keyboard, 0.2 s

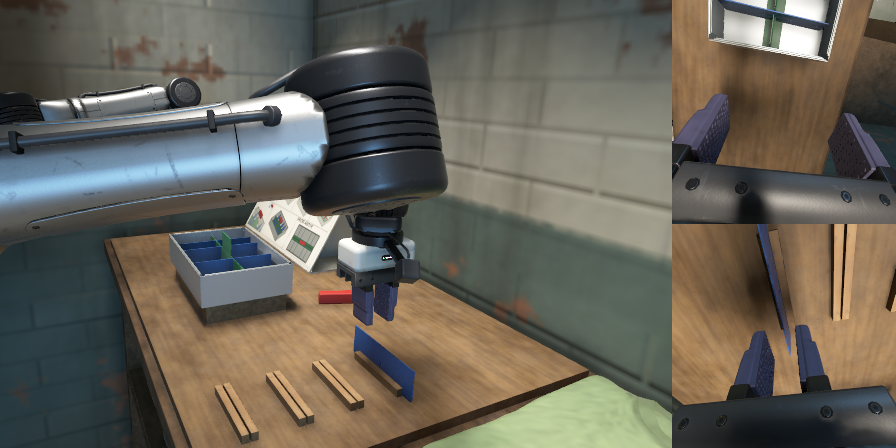R 63 299 666, 0 100 0, -88 0 -47, 24. L -308 194 1086, 16 94 -31, -89 0 -46, 94. Camera 1203, 1 26 97, 100 -3 0

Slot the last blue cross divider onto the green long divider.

R> f14
